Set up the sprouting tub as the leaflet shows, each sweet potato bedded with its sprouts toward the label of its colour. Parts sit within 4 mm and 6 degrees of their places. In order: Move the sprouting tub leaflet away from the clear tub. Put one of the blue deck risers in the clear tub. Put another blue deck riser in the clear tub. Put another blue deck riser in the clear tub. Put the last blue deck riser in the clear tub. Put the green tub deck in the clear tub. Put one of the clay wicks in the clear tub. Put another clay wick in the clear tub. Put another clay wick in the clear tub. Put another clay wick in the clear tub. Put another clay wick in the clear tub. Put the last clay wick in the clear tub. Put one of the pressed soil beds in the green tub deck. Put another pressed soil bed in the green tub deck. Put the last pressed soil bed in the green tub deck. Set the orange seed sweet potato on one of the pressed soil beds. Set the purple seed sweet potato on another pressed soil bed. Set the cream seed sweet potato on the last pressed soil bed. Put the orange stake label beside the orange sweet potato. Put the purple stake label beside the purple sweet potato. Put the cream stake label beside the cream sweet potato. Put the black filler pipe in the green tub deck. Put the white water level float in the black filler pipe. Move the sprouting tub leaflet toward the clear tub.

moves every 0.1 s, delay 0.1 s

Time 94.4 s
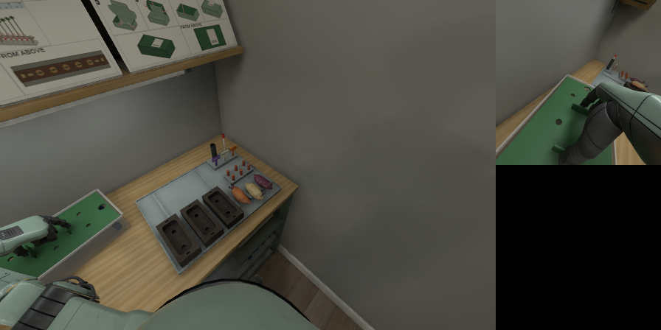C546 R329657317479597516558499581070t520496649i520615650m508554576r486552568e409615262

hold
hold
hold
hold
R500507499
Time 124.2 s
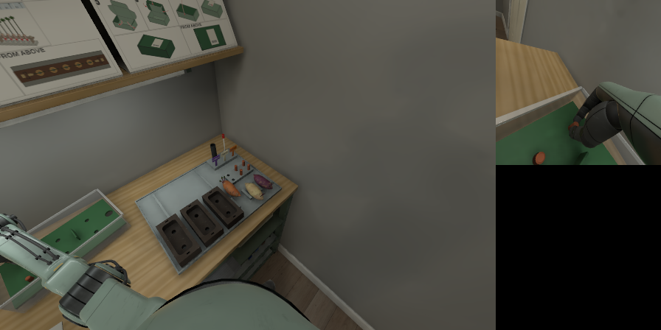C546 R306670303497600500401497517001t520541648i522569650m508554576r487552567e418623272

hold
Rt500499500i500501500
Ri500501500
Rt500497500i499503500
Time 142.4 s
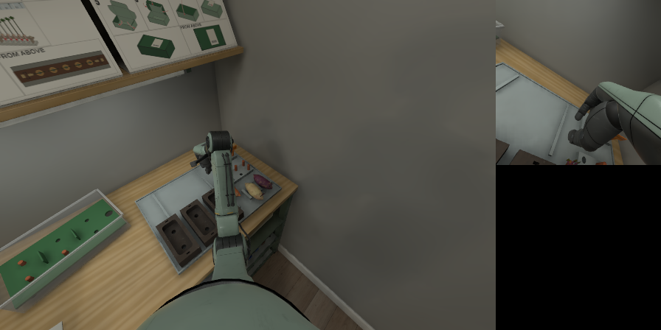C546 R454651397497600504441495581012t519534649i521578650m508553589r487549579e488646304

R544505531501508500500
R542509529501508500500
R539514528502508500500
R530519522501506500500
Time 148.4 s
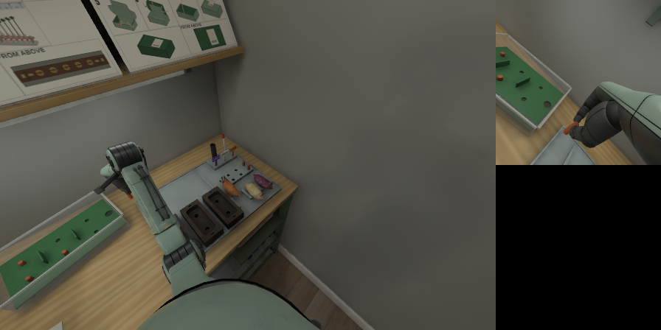C546 R380644358495600503413494550001t519542648i521570650m509554576r487551568e455643294

R455501473500493501500
R454501474500492501500
R454502474500492501500
R454503474500492501500
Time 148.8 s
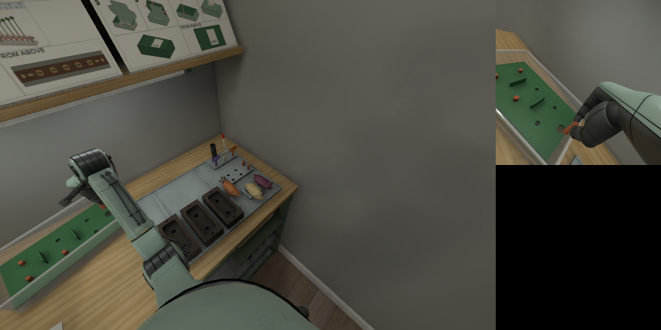C546 R359644346495600502408494539001t519542648i521570650m509554576r487551568e445639291

R454505473500492501500
R454506473500492501500
R454508474500492501500
R456512475501492501500
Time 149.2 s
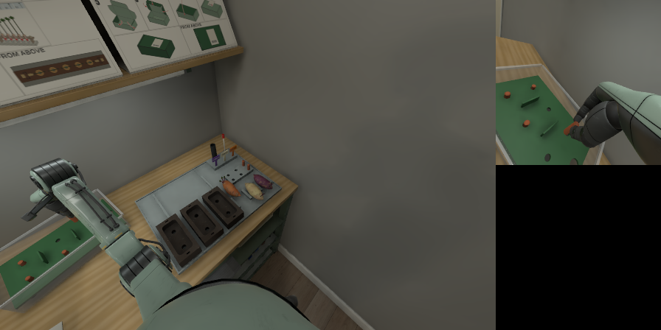C546 R339647334495600501404495527001t519542648i521570650m509554576r487551568e435634287

R460517477501493501500
R469521482500495501500
R479522488500497501500
R490519494500498502500
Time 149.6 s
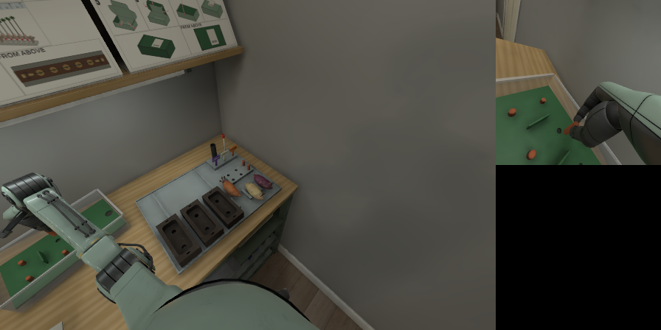C546 R323655324495600501402495518001t519542648i521570650m509554576r487551568e427628283

R497513500
R501508502
R502504501t502510497
hold
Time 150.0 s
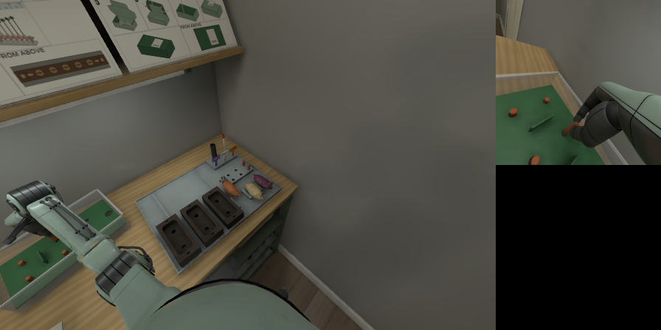C546 R321660323494600501402494516001t519542648i521570650m508554576r487551568e427628282

hold
R500500501
hold
R500500500
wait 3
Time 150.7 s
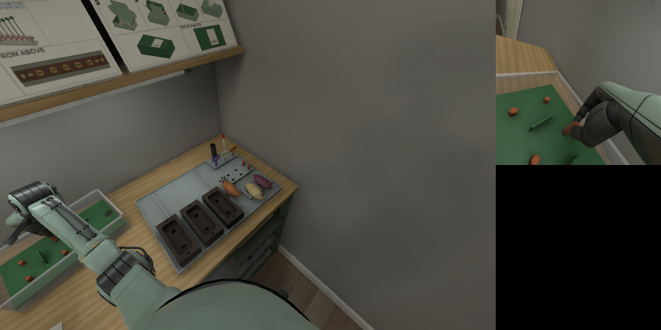C546 R321660323493600501402493517001t520542648i521570650m508554576r487551568e427629282

hold
R500503501500500499500
R500507501
R499508500501500499500
R500507500
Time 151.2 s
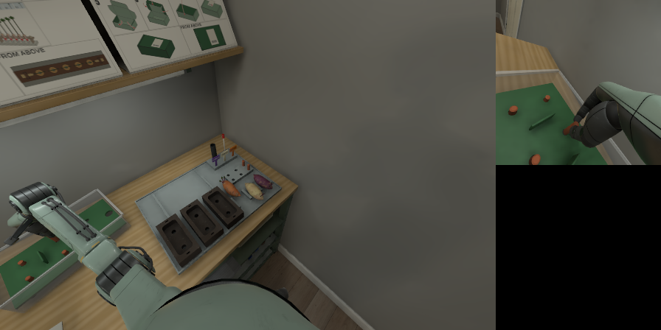C546 R321662324494600501402494517001t520542648i521570650m509554576r487551568e427628282

hold
hold
R500500500
hold
R500501500
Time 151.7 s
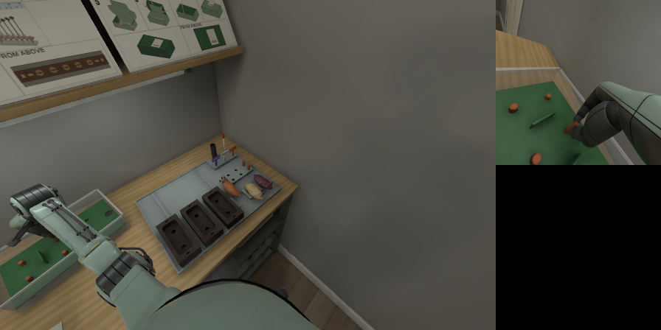C546 R321664324495600502402495516001t520542648i521570650m509554576r487551568e427629281

R500508500
R500515500
R500515500
R500511500t501507498i501493498
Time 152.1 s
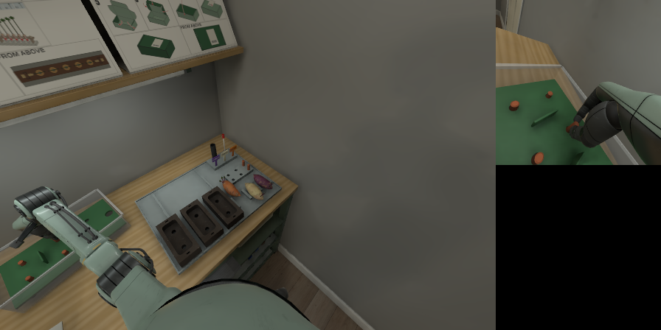C546 R321667324495600501401495516001t520542648i521570650m509554576r487551568e427629281

R501506500t500502499i500498499
Rt500499500i500501500
hold
Ri500501500
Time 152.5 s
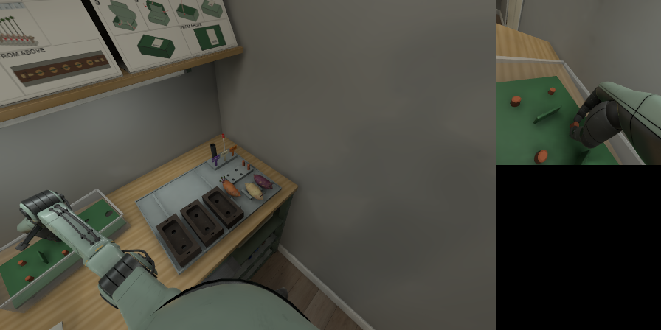C546 R321671324495600501402495516002t520541648i521571650m509554576r487551568e428630281

Rt500499500i500501500
Rt500497500i499503500
Rt500496500i499503500
Rm500500502r500499503
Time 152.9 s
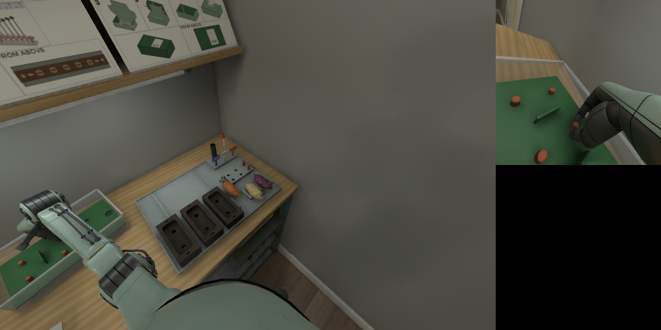C546 R321671324495600502402495516005t519540648i521573650m509554576r487551568e428630281

Ri500502500m500501505r500499506
R500498500t500498500i500502500m500500506r500499506
R500489500t500498500i500502500m499498509r500499507
R502478501r500499506
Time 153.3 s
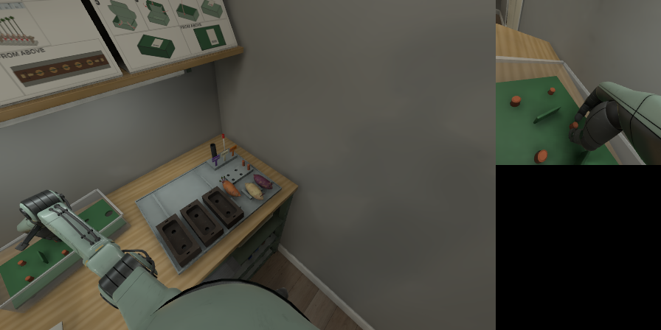C546 R321670324495600502402495516009t519537648i521576650m509554581r487550573e428630281

R513472507500502500500r500499504
R526470514500505500500m500500503r500499502
R538475520499506500500
R544483523499506500500
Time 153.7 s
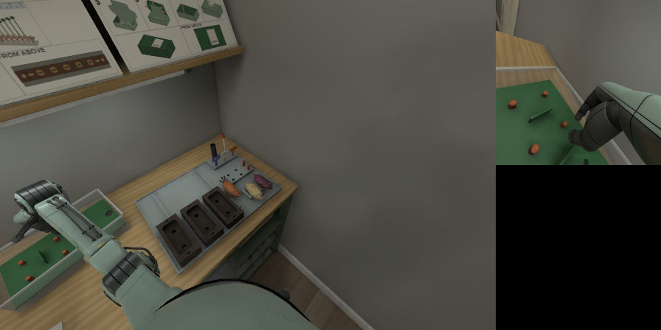C546 R327659327494600502402494520010t519535648i521578650m508552588r487549579e430631282

R547489525499507499500
R548493525499507499500
R548495525500507499500
R548496525500508499500
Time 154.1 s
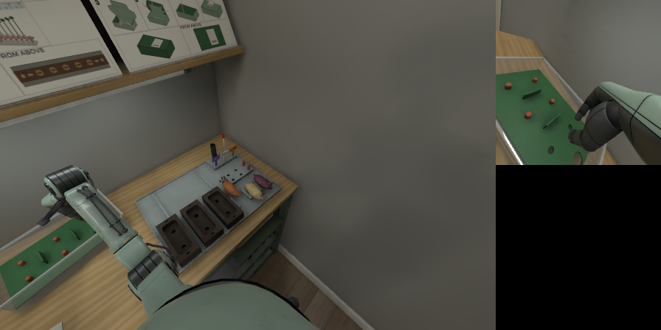C546 R346653338494600502405493530011t519535648i521578650m508552589r487548579e440639286

R548497526499508499500
R549499526499507499500
R549499526500507499500
R548499525500508499500
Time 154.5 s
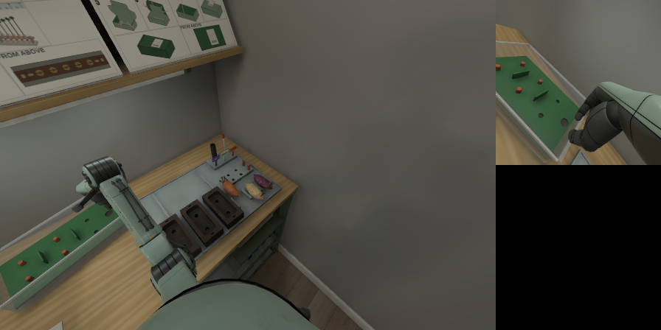C546 R368651349494600503409493541011t519535648i521578650m508552589r487548579e451644289

R548500525499508499500
R548499525499507499500
R548499525500507499500
R548500526500508499500
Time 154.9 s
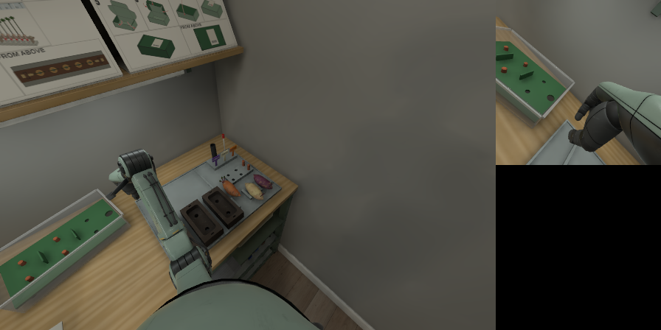C546 R389651360494600503414494551011t519535648i521578650m508552589r487548579e461647292

R548499526500508499500
R548499525500507500500
R548500525500507500500
R548500525500507499500
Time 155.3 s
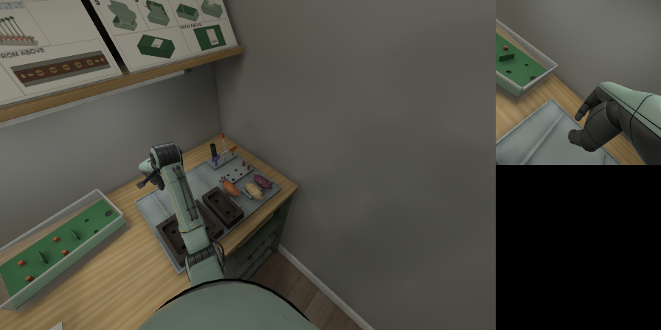C546 R410650372494600504421493561011t519535648i521578650m508552589r487548579e470649295

R547499525500508499500
R547499525500508500500
R548500525500507500500
R548500525500507499500
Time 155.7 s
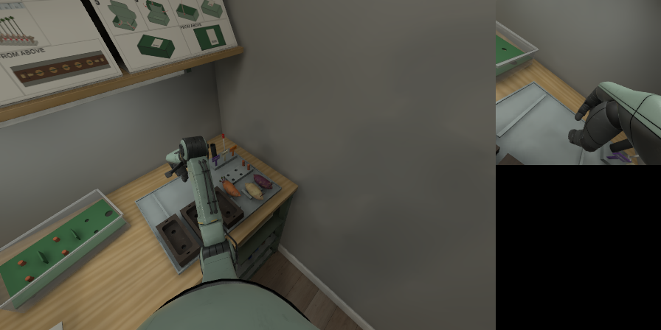C546 R432650383495600504429493570011t519535648i521578650m508552589r487548579e479648299

R547500525500508499500
R547500525501508500500
R547500525501507500500
R547501525500507499500
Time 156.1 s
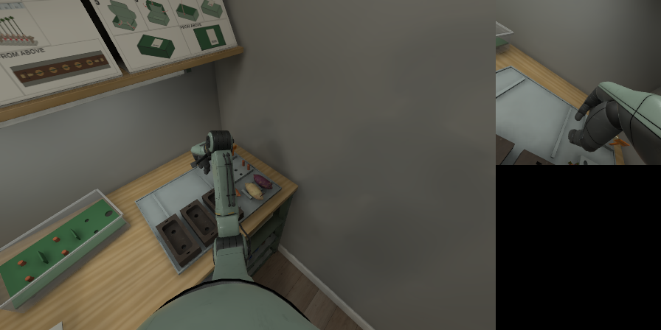C546 R453650395495600504437493577011t519535648i521578650m508552589r487548579e488646304

R548501525500508499500
R547502525501508500500
R547505525501508500500
R547507524500508499500
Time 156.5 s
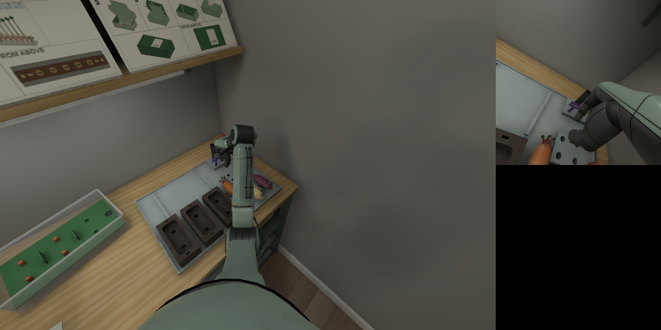C546 R474651406496600505446494584011t519535648i521578650m508552589r487548579e497643309

R545511523500507499500
R541516522501506500500
R532520517501505500500
R522521511501504499500
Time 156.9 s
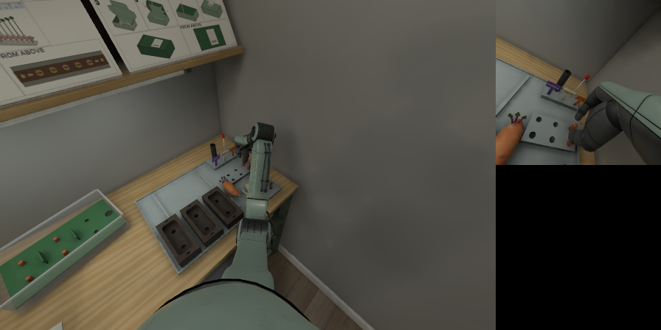C546 R494656417496600504455494589011t519535648i521578650m508552589r487548579e505639313

R510518505
R502514501
R499508500
R499504500
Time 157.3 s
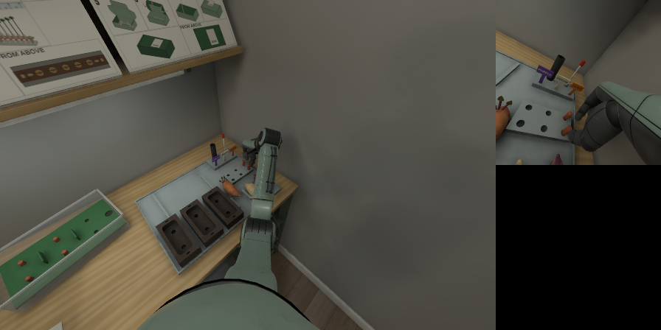C546 R500664420497600505459494591011t519535648i521578650m508552589r487548579e507639312

hold
hold
R500500500
hold
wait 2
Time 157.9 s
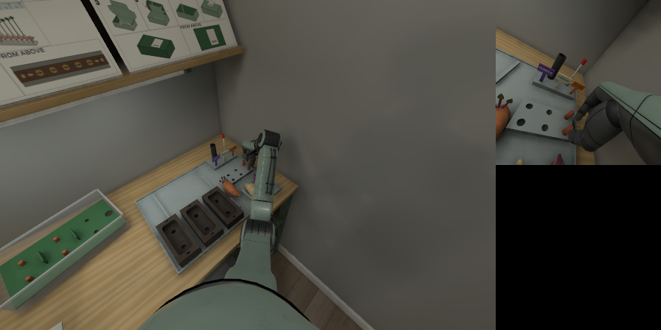C546 R500665420497600505459494591011t519535648i521578650m508552589r487548579e507639312

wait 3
R499506500
R498512500501501500500
R498513499
R499510499
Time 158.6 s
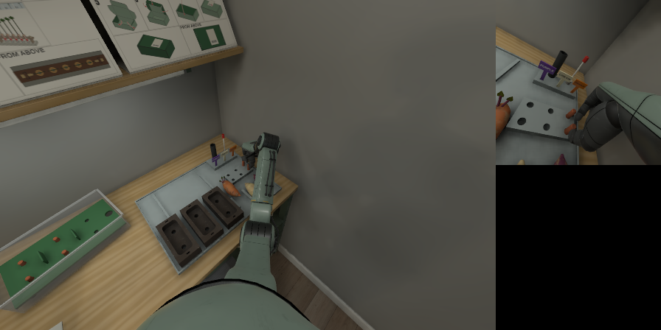C546 R500668420497600506459493591011t519535648i521578650m508552589r487548579e507640311

R500505500
hold
hold
Rt500502500i500497500
Rt500504500i500495500
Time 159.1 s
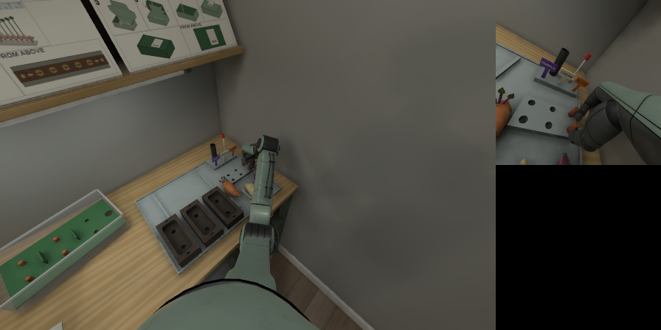C546 R499670420497600506459493591010t519535648i521578650m508552589r487548579e506641310

Ri500495500
Rt500503500i500495500
Rt500503500i501495500
Rt500503500i501495500
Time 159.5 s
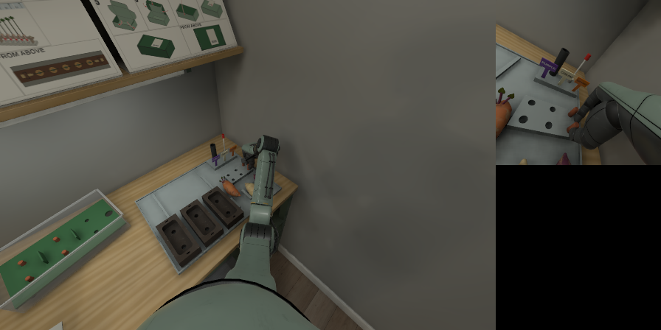C546 R499670420497600506459493591003t520539648i521571650m508552589r487548579e506641310

Rt500501500i500499500
Rt500502499i500496498
Rt501506498i501493497m500500497r500500497
Rt501510497i502490497m500500496r500500496
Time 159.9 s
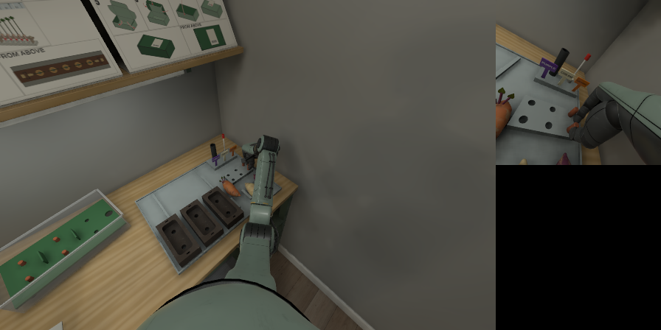C546 R500670420497600506459493591002t520540648i522569650m508552589r487548579e506641310

R500494500
R500484500m500500496r500500497
R496473497500499500500m500500496r500500497
R488466492500497500500i501492497m500500496r500500497
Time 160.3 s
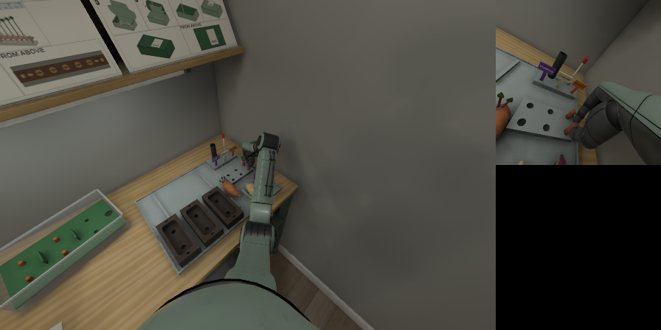C546 R499665420497600507459493591001t520540648i522568650m508553584r487548574e507641310

R476467487500495499500m500500496r500501497
R465474480499494500500m500500496r500501497
R457481476499492500500
R454487474499491500500m500501497r500501497
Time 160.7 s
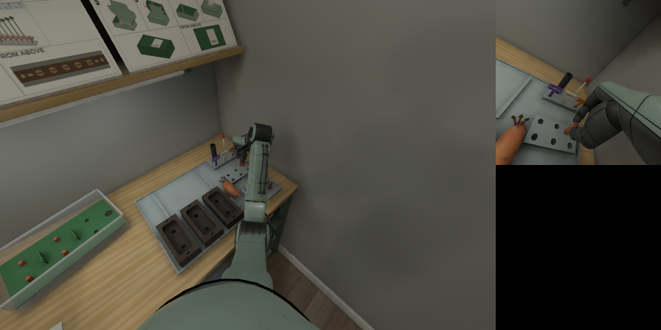C546 R488652413497600507452493588001t520541648i522568650m508553579r487549570e503640311

R454491473499491500500
R454493473499491500500
R453494473499491501500r499502499
R453495473499491501500
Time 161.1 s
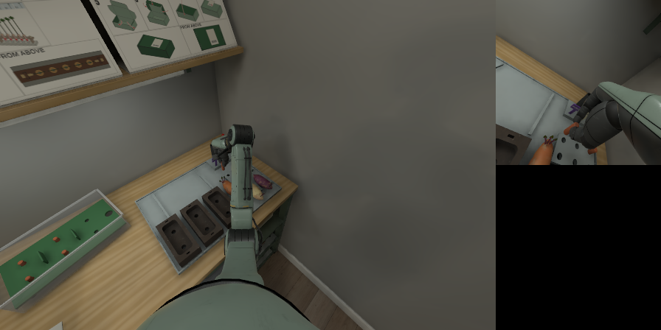C546 R467648401497600506441493580001t520541648i522568650m508554576r487550568e495644307

R453496473499491500500
R453496473499491500500
R454496473499491501500
R454497473499490501500
